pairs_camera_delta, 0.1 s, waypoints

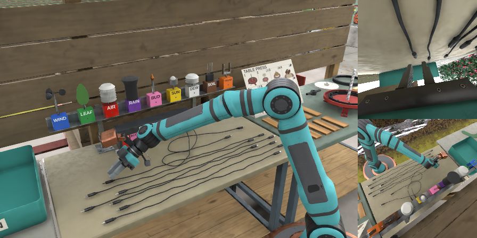R -282 230 1198, -70 71 -7, 46 38 -80, 23. Camera 768, -4 -90 -44

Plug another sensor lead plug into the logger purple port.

position x=-4 y=+18 z=+7 rotation rx=+0.1 ry=+0.3 rz=+0.2
